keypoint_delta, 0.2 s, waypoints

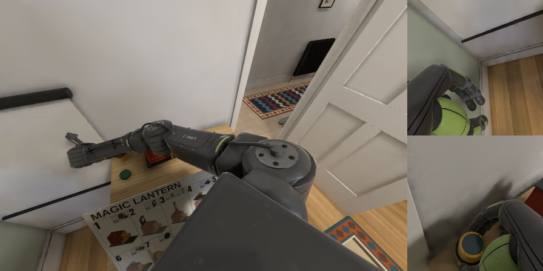R -426 559 397, -35 90 26, 60 0 80, 47, tips 15 14 124, 24 76 125, 7 77 126, -10 40 66, -21 39 59. L -589 429 -179, 13 98 -11, 72 -17 -67, 13, tips 15 -33 124, 24 -61 125, 6 -60 125, -10 -40 66, -22 -39 60. Base. Head -52 47. Camera 1413, 0 74 67, 100 0 0

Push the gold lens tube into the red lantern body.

R500500500505500507495499493t500504500i500495500m500494500r500500499l500500500 L500500500503499497497501503t500500500i500499500m500500500r500500500l500500500 B500500500
